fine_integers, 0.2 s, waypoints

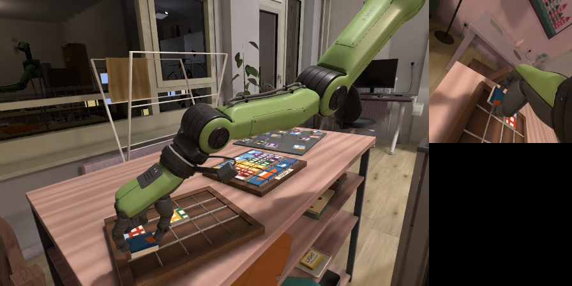R 659 -401 65, 4 -24 -97, 97 -23 10, 25, tips 15 19 124, 15 74 125, 6 45 63, -10 44 55. Base. Camera 800 -56 335, -66 -70 -29, -72 69 -5
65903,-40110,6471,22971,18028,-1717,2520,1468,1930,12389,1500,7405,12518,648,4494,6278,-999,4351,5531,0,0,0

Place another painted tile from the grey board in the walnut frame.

65836,-40189,6452,22972,18055,-1675,989,1508,3023,12192,1626,6251,12324,648,4496,6270,-997,4355,5523,0,0,103
